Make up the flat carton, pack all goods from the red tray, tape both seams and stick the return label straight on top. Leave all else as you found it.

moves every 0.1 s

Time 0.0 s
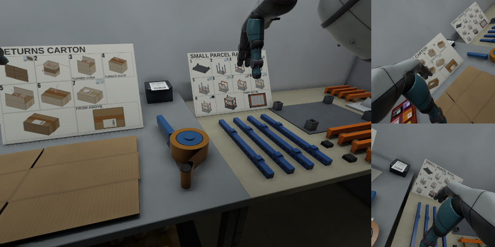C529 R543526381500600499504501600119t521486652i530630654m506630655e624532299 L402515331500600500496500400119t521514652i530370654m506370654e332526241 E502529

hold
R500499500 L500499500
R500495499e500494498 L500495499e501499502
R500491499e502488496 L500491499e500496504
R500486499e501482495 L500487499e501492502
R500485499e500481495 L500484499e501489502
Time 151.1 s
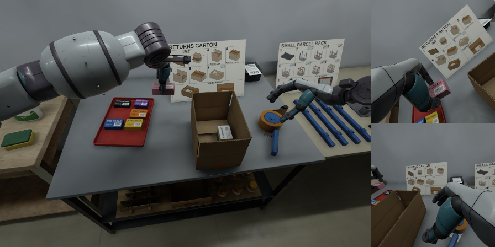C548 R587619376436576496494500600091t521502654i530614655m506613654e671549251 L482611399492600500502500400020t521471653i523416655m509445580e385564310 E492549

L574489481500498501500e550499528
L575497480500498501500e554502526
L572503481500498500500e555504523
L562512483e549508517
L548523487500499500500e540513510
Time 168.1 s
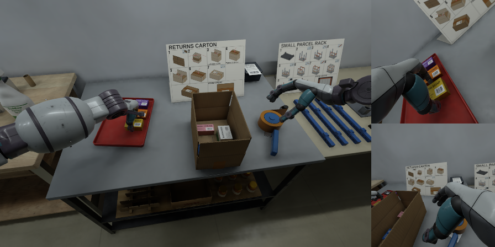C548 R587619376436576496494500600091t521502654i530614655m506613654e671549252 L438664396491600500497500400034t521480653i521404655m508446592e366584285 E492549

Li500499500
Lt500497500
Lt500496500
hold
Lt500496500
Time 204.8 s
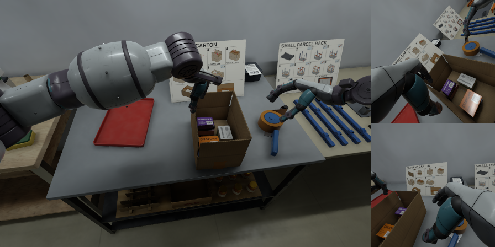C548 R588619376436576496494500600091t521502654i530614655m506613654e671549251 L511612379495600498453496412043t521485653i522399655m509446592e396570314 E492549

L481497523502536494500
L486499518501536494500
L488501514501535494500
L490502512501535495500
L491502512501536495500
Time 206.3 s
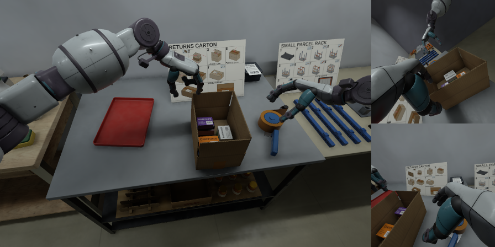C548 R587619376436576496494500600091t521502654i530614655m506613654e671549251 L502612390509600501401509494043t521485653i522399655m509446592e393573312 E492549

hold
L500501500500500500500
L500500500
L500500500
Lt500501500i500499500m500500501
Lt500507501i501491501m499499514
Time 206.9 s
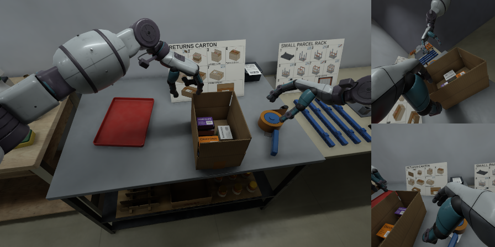C548 R587619376436576496494500600091t521502654i530614655m506613654e671549251 L502612390509600501401509494043t521486653i522399655m509446593e394573312 E492549

Lt500517501i504481501m498487538
Lt500519500i506480500m497452555
Lt500519498i507483498m498429543
Lt500513498i505490498m499441520
Lm500474502
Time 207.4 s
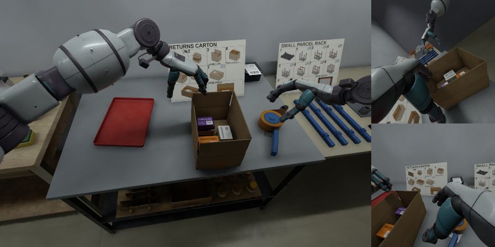C548 R587619376436576496494500600091t521502654i530614655m506613654e671549251 L502612390509600501401509494115t521512652i529372654m505379655e394573312 E492549

Lm500490499
hold
hold
hold
R487498497500500494500t500495500i500505500m500505500 L500501500t500492501i500503501m501505500
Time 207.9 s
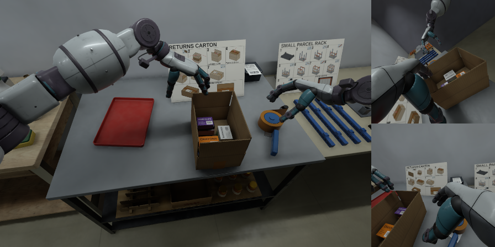C548 R587619376436576496494500600091t521502654i530614655m506613654e671549252 L502612390509600501401509494119t521514652i530370654m505370654e394573312 E492549

R474497494501500489500t500492500i500508500m500509500e498503507 Lt500491501i500507501m501508500
R466495493501500486500t501490500i500506501m500511500e497511509 L500502500t500492501i500510501m500506500
R466494494501500486500t501490498i500510499m500511500e495517512 Lt500496500i500504500m500506500
R463495493501500484500t500492499i500508499m500508500 L500502501i500503499m500505500
R453494491502500479500t500495499 L501502501t500496500i500501500m500502500
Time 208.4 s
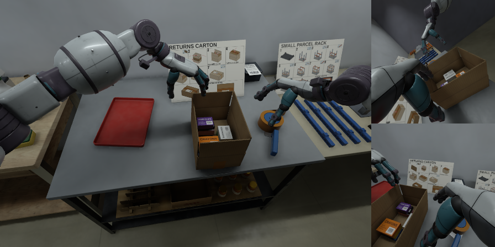C548 R573617373454589497494501600119t521488652i530628654m506628655e669556257 L502613391509600501401509494103t522503653i530380655m506380654e394573312 E492549

R444494489502500475500 L501504501t500499500i500502500m500502500
R440493490502500474500 L500504501
R441493491502500475500 L499503502t500501500
R446494491502500477500e448544565 L499503501
R466495493501500485500
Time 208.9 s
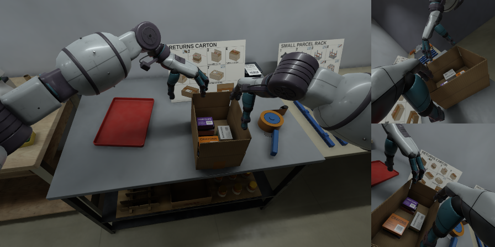C548 R546615368494600500495499600119t521486652i530629654m506630655e650583283 L502615391509600500401509494100t522502653i530382655m506382654e395574312 E492549

hold
R500500498499499498500 L501499499
hold
hold
hold
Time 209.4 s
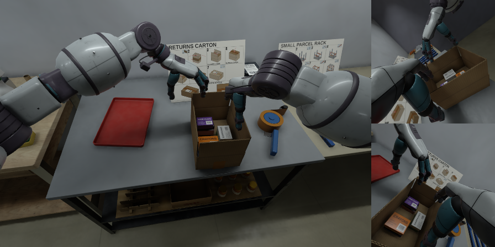C548 R543614367500600500494500600119t521486652i530629654m506630655e645585288 L502615391509600501401509494100t522502653i530382655m506382654e394574312 E492549

hold
R500501501
R500501501 L500499500
hold
hold
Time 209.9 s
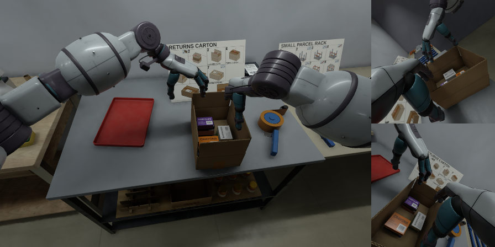C548 R543614368500600500494500600119t521486652i530629654m506630655e645585289 L502615391509600501401509494100t522502653i530382655m506382654e394574312 E492549

hold
L499500500
hold
hold
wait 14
R502514500 L497515499e498504498
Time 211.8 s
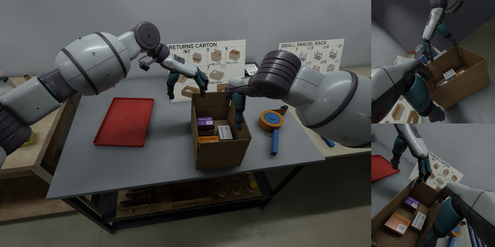C548 R543614367500600500494500600119t521486652i530629654m506630655e645585288 L502615391509600501401509494100t522502653i530382655m506382654e394574312 E492549

R506528500 L494530498e496511494
R510533500 L489536498
R514525501 L486526499500499500500
R518517501 L482517498
R520509500500499500500 L481510497
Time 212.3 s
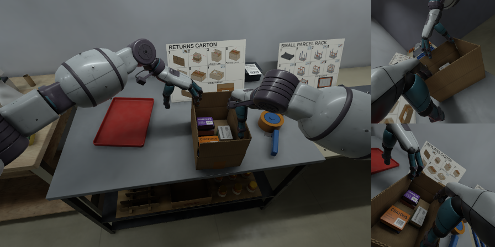C548 R548627367500600500494500600119t521486652i530629654m506630655e649586281 L496628390509600500401509493100t522502653i530382655m506382654e391580308 E492549

R509493500 L491493499
R496481499m499500500 L504480503
R487478493 L514479513500500498500
R486485486 L517488524500500495500e521496514
R486493480 L519498534500500492500e530502516
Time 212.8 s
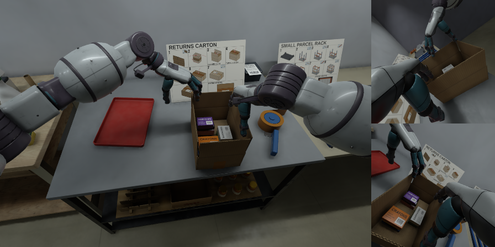C548 R547620365500600500493500600119t521486652i530629654m506630655e650584282 L498622394512599500401512493100t522502653i530382655m506382654e394578310 E492549

R486497477 L520501542501500491500
R486501475 L520505544501500491500
R486505477 L519510540501500492500
R489513486e496507500 L515517527502500494500
R491521495500500500500e496508499 L510523511502499497500
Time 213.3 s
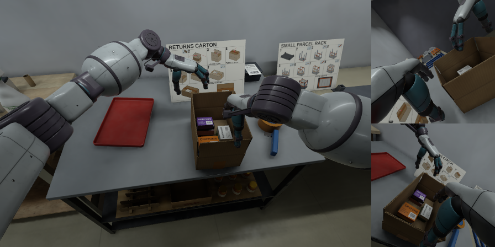C548 R540622354500600500493500600119t521486652i530629654m506630655e648588283 L508625414527596500404526494100t522502653i530382655m506382654e415581318 E492549

R494520507502500500500e496509499 L506522495501499499500
R495513515505500501500 L504516483
R499503522509500501500 L502511474
R501499525513500501500 L500507470e472511485
R503500525514500501500 L499509469e473511484
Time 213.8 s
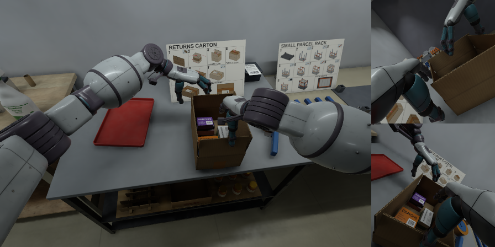C548 R539627362499599511493489599119t523483651i530629654m506630655e646591282 L510633406527596502404527493101t522502653i529381654m506382654e409588313 E492549

R505505525513500501500t499503501 L498513470e477512484
R507512524510500501500t498506502 L497518473e482514484
R507519522t498508503 L496522477e486514486
R506525518499500500500t498509503 L496524483i503504501e491513489
R506528515494500499500t497509503 L496523489e495511491
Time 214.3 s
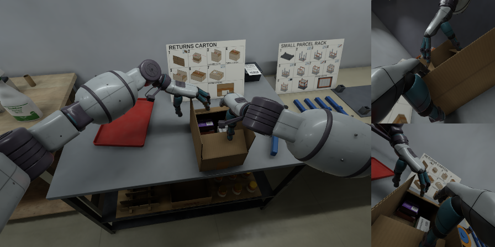C548 R541633374498598522494478597119t524483651i530629654m506630655e646594280 L509641393528596502404528492102t522502653i529378654m506382654e399594306 E492549

R505528511490500499500t496508502 L497517494i503506501e499507495
R503527506488500499500 L498510497i502507501
R502523503489500499500t496505501 L499498498i502508501
R501518501491499499500 L498486498
R501511500t496502500 L497466498i499502500
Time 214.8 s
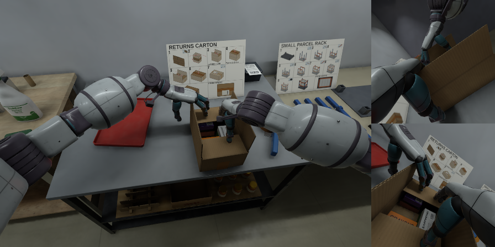C548 R542645375500600503494497600119t522490653i530629654m506630654e642596284 L508643391528596502404528493098t522502653i532385655m506382654e398595304 E492549

Rt496501500 L497452497i498497500e487477505
Rt496500500 L497445497e486474506
Rt497499499 L497448497e488476506
Rt498498499 L498467498i500499500e493486504
R500503500499500500500t498497499 Le498494502
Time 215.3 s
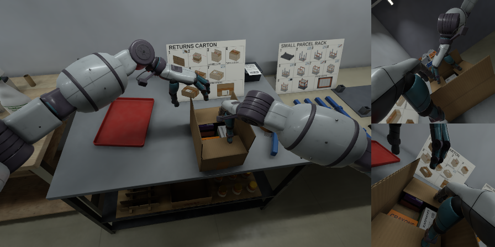C548 R542646375500600503493497600119t520490653i530629654m506631654e642596284 L506619389527596502404527493100t522502653i530382655m506382654e392584307 E492549

Rt499496499
Rt500496499
Rt500496499 L500500501
Rt501496499
hold
Rt501496499 L502500500
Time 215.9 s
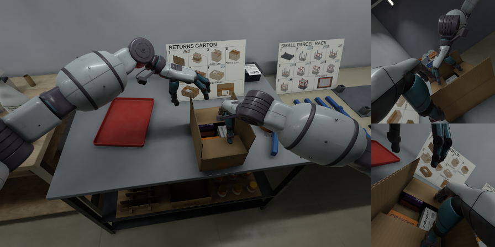C548 R542646375500600502493498600119t520487652i530629654m506630654e642596284 L506619389527596502404527493100t522502653i530382655m506382654e392584307 E492549

Rt501497499
Rt502497499
hold
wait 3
Rt502499500m500501501
hold
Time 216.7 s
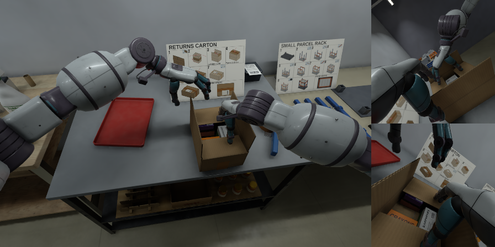C548 R542646375500600502493498600119t521485651i530629654m506630655e642596284 L506619389527596502404527493100t522502653i530382655m506382654e392584307 E492549

hold
R500503499t502499499
Rm499501500
Rt502499499 L500500501
Rt504500500
Rt503502501
